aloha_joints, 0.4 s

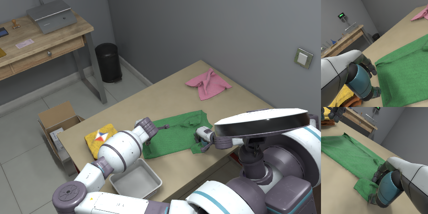R joints 48 56 -50 141 5 -93 80, 533 -217 26, 15 -4 -99, 94 -29 16, 38, tips 21 29 153, 30 87 154, 6 88 155. L joints 109 40 -95 115 42 -66 71, 715 17 105, 5 -3 -100, -96 27 -5, 40, tips 21 -28 153, 30 -88 154, 6 -88 154. Torso joints 437. Base. Camera -140 536 1307, 57 -42 -70, -63 -77 -5
[1.900, 0.694, -1.659, 2.003, 0.738, -1.146, 1.241, 0.34, 0.021, -0.028, 0.153, 0.030, -0.088, 0.154, 0.006, -0.088, 0.154, 0.832, 0.972, -0.878, 2.458, 0.086, -1.631, 1.392, 0.32, 0.021, 0.029, 0.153, 0.030, 0.087, 0.154, 0.006, 0.088, 0.155, 0.437, 0.000, 0.000, 0.000]

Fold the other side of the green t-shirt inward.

[1.899, 0.694, -1.659, 2.002, 0.738, -1.145, 1.241, 0.34, 0.021, -0.027, 0.153, 0.030, -0.088, 0.154, 0.006, -0.088, 0.154, 0.831, 0.950, -0.887, 2.462, 0.080, -1.665, 1.397, 0.35, 0.022, 0.025, 0.153, 0.030, 0.087, 0.154, 0.006, 0.087, 0.155, 0.438, 0.000, 0.000, 0.000]
